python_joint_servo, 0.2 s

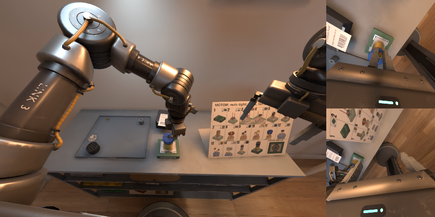R joints 150 41 -113 133 -74 44 -141, 359 -268 340, 0 0 -100, -64 -77 0, 110. L joints 118 -5 -116 106 -55 19 -53, 435 -14 142, 0 -1 -100, -96 -30 0, 13. Torso joints 687. Base. Camera 133 8 589, 73 8 -67, 11 -99 0
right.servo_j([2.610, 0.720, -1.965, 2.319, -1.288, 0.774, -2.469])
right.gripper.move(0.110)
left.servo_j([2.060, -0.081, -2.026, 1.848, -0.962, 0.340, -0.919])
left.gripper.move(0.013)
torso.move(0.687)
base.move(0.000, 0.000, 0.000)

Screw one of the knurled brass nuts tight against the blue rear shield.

right.servo_j([2.609, 0.718, -1.965, 2.318, -1.287, 0.774, -2.467])
left.servo_j([2.072, -0.088, -2.042, 1.852, -0.945, 0.348, -1.086])
left.gripper.move(0.000)
